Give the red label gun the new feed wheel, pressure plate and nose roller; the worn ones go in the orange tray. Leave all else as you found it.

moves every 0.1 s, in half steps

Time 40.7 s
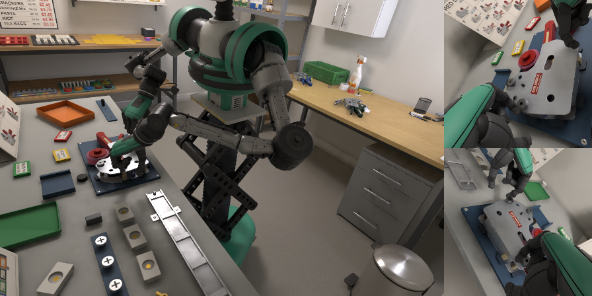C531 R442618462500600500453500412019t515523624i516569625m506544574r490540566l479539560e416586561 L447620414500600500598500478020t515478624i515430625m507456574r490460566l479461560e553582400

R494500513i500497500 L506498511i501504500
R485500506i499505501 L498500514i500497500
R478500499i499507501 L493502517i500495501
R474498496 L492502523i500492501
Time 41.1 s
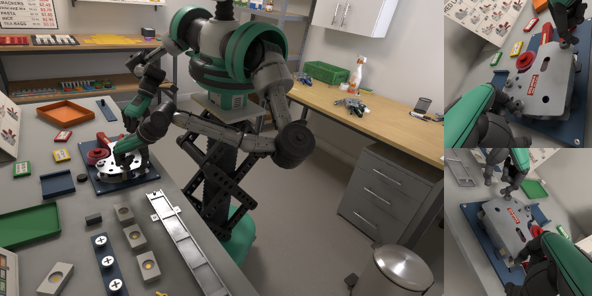C531 R440618464500600500453500412017t515523624i516566625m506544574r490540566l479539560e416585563 L448620416500600499598500478016t515478624i516437624m507456574r490460566l479461560e553582400

R470498495i499506501 L487502528i499489502
R467500493i498510502 L479502529i499487502
R470502487i497513502 L475502520i499485502
R476504482i497516502 L475504506i498484502
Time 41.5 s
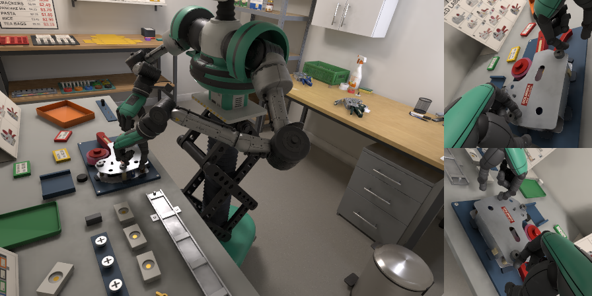C531 R436617464500600500452500412015t515523624i516561623m506544574r490540566l479539560e415584564 L446620422500600500597500478020t515478624i515428625m507456574r490460566l479461560e550585401

R491504480i497518502 L485504496i499494500
R507504483i499514501 L493502491i500503500
R517498493i501500500e498500488 L502498486i501506500
R520498499500502500500i501494500 L504496485
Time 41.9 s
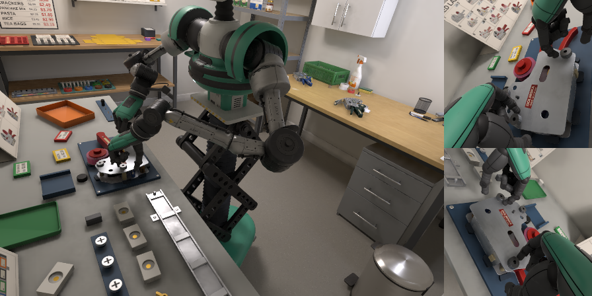C531 R435618461500600501452501412024t515523624i514579626m506544574r490540566l479539560e415584562 L443621420500600500597500478022t515478624i515425626m507456574r490460566l479461560e548586401

R506498491498514500500i501493500 L490498488500514500500i500504499
R491500478500528500500i501492499 L472500496500526498500i500506499
R487500480500524500500i501492499 L474498500500524500500i500506499
L488498500i500501500
